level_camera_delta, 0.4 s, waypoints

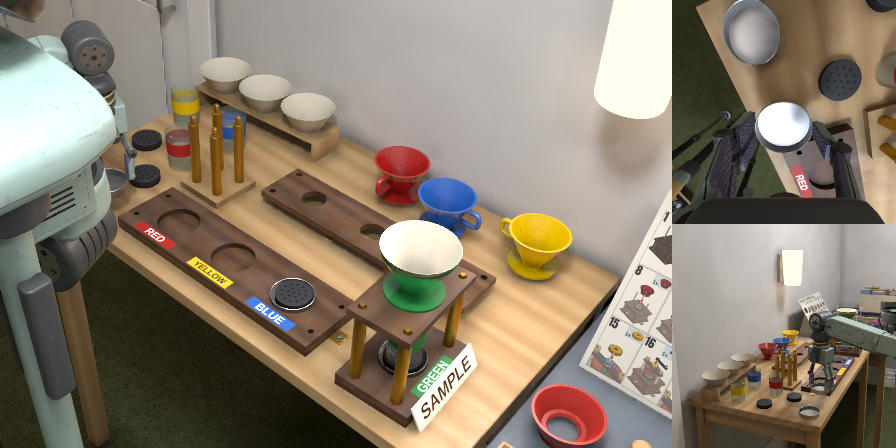R -355 836 1151, 0 100 0, 87 0 49, 70. Base. Camera 906, 4 62 78, 100 -6 0

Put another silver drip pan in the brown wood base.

R642484411500500500495 B500500500
